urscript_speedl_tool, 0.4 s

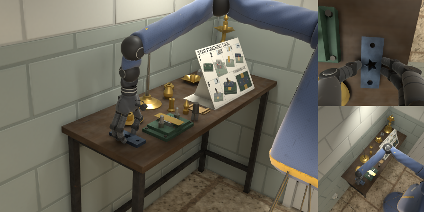R -83 719 1312, 0 100 0, -61 0 -79, 50, tips 0 -36 176, 15 36 178, -15 36 178. Base. Camera 741, 2 41 91, 100 -6 0

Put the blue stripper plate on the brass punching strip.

speedl(in_tool([-0.001, -0.002, -0.040, 0.00, 0.00, -0.09]), a=5)
rq_move(196)
set_thumb([0.000, 0.007, -0.002])
set_index([0.000, -0.009, -0.004])
set_middle([0.000, -0.006, -0.002])
set_base([0.000, 0.000, 0.000])
